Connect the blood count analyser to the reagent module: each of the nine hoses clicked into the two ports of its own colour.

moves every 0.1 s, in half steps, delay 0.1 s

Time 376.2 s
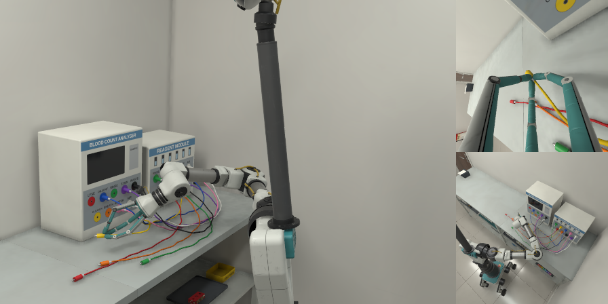C514 R407673646419558488557582509004t500493698i508504699m492504699e531640714

R516490542498550501500
R515490543498550501500e482486498
R515492543499550503500e471490493
R512494543501550502500e465490495
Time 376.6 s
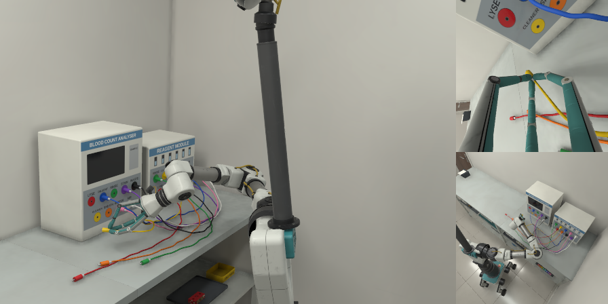C514 R409672655418557510557582493004t500493698i508505699m492504699e528638713

R507494543501550502500
R500494543499548503500
R491494547499546503500
R482496548499540503500
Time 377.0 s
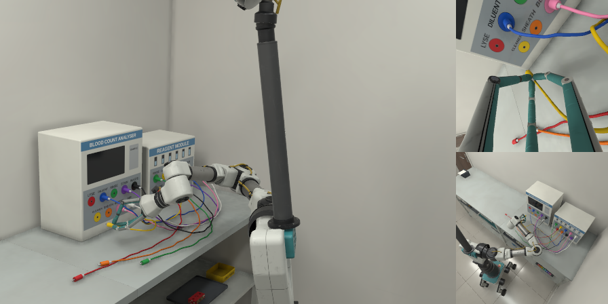C514 R410672664423556531551583478004t500493698i508505699m492504699e520638711

R472498545500528500500
R470500537
R475500524
R484498513501502502500
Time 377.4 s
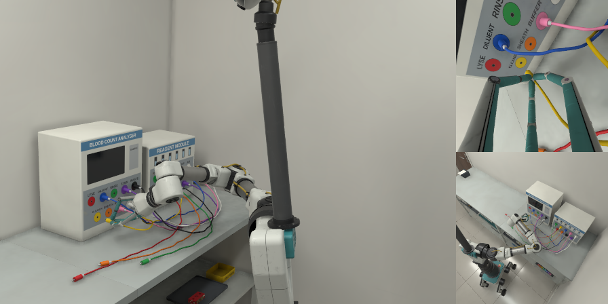C514 R406672671427556540548583471004t500493698i508505699m492504699e516638710

R493498504
hold
hold
hold
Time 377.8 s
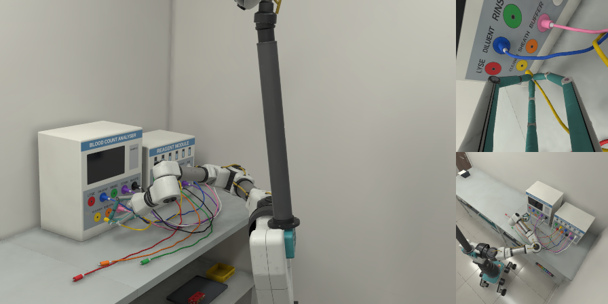C514 R404672672427555540548583471004t500493698i508505699m492504699e515638710

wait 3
R488496503501500497500
R475494509501500494500
R468494514
R470496513
